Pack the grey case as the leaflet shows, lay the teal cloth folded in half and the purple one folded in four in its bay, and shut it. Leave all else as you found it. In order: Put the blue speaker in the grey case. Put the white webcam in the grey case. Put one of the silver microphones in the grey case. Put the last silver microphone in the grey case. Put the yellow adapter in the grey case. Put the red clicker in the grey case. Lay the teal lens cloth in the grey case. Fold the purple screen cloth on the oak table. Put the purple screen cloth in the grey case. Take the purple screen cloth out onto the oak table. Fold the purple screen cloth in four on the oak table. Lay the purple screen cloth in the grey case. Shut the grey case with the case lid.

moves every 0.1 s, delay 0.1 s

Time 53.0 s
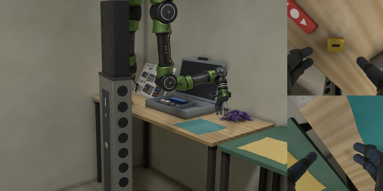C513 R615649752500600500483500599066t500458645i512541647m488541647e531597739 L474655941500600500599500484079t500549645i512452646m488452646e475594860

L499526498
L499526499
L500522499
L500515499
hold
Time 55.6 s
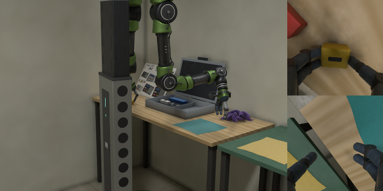C513 R615649752500600500483500599066t500458645i512541647m488541647e531597739 L475674941500600499599500490044t500530645i512469646m488469646e475594861

L505463496501502499500
L510457491500504499500
L520458485500507500500
L529464478500510500500
L542475470500514500500
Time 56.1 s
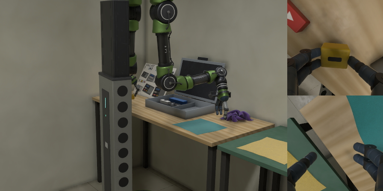C513 R615649752500600500483500599066t500458645i512541647m488541647e531597739 L479659938500600500599500485044t500530644i512469646m488469646e477596855

L553485463500517500500
L561492458500520500500
L564496455500521499500
L565498454499522499500
L566499453499522499500
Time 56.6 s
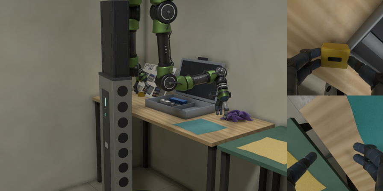C513 R615649752500600500483500599066t500458645i512541647m488541647e531597739 L502654923500600500592500460043t500530644i512469646m488469646e480597842

L567499453499522499500
L567499453500522499500
L567499454500522499500
L565501455500521499500
L556506461499518499500
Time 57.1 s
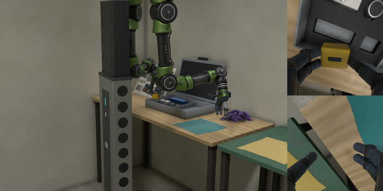C513 R615649752500600500483500599066t500458645i512541647m488541647e531597739 L530653904499600500575501434043t500530644i512469646m488469646e480597837

L545512468499515499500
L531518478499510499500
L519523486500507498500
L510525493
L505525496500502499500
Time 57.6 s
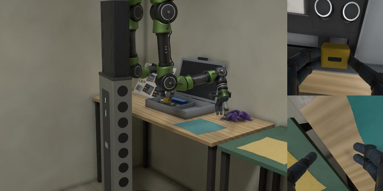C513 R615649752500600500483500599066t500458645i512541647m488541647e531597739 L545660893500600500562500421043t500530644i512469646m488469646e481597839

L502518498
hold
hold
hold
hold
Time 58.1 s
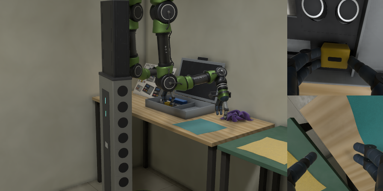C513 R615649752500600500483500599066t500458645i512541647m488541647e531597739 L546666892500600500561500421043t500530644i512469646m488469646e482597840

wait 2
L499501499
L498503499
L497505498
L497506498
L497506498
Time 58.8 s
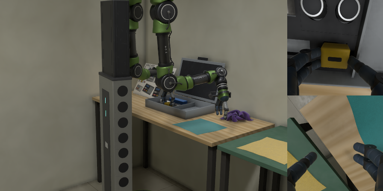C513 R615649752500600500483500599066t500458645i512541647m488541647e531597739 L546667892500600500561500421043t500530644i512469646m488469646e482597840

L498506499
L499506500
L499506500
L499506500
L499506499
